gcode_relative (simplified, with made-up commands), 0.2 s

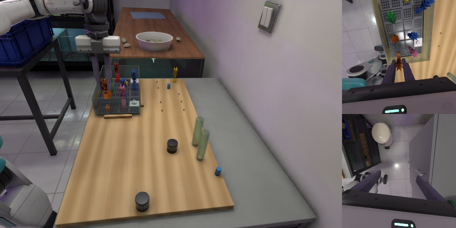R 460 -420 233, 0 0 -100, 0 -100 0, 128. L 280 398 135, 3 -13 -99, 98 21 0, 22. Base. Camera 542 -206 486, -3 81 -59, 100 8 6

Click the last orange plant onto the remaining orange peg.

T2 G91 G1 X-0.6 Y-0.6 Z-12.8 A0.0 B0.0 C0.0 S0.2
